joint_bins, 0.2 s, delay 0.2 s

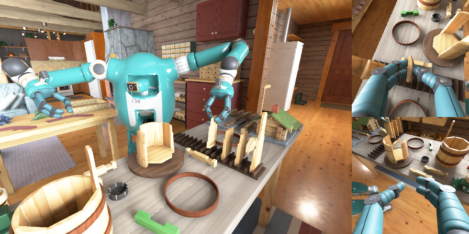R joints 20 79 2 113 115 -65 50, 426 -277 207, 31 70 -64, 91 -41 0, 23, tips 0 -20 146, 12 19 147, -12 20 147. L joints 102 93 -101 115 -76 36 -97, 492 274 166, 43 -39 -81, -69 -73 -1, 5, tips 0 11 144, 12 -10 146, -12 -10 146. Torso joints 480. Base. Camera 1045 46 364, -94 14 -31, 15 99 -1

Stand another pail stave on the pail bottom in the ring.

128 128 128 128 128 128 128 46 128 128 128 128 128 128 128 128 128 135 115 127 135 89 142 200 0 128 128 128 128 128 128 128 128 128 128 128 128 128
